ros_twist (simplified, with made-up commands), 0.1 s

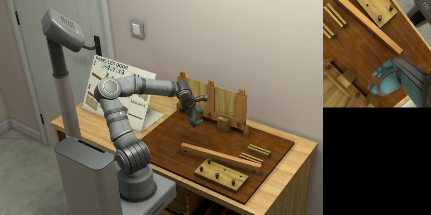R 513 8 133, 86 1 -51, -51 0 -86, 24, tips 13 23 104, 20 56 105, 5 64 105. Base. Camera -887 -927 1269, 65 53 -54, 60 -80 -6

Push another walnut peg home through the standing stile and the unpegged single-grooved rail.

twist: {linear: {x: -0.130, y: -0.092, z: 0.076}, angular: {x: 0.02, y: 0.67, z: -0.03}}
gripper: {position: 0.021}
thumb: {thumb_x: 0.003, thumb_y: 0.028, thumb_z: -0.005}
index: {index_x: -0.005, index_y: -0.018, index_z: -0.007}
middle: {middle_x: -0.005, middle_y: 0.023, middle_z: -0.007}
cmd_vel: {linear: {x: 0.000, y: 0.000}, angular: {z: 0.00}}
